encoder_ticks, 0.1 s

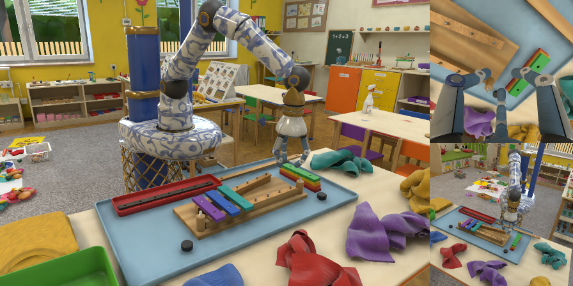R joints 5 38 19 92 -16 53 -62, 560 70 100, 0 -2 -100, 15 99 -2, 42, tips 0 -29 147, 25 14 147, -25 14 146. Torso joints 464. Base. Camera 1041 -669 466, -70 63 -34, 67 74 1
2104,2485,2264,3092,1868,2649,1347,42,0,-29,147,25,14,147,-25,14,146,464,0,0,2048

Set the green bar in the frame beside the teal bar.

2039,2512,2266,3058,1864,2656,1406,42,0,-29,146,25,14,147,-25,14,147,463,0,0,2048
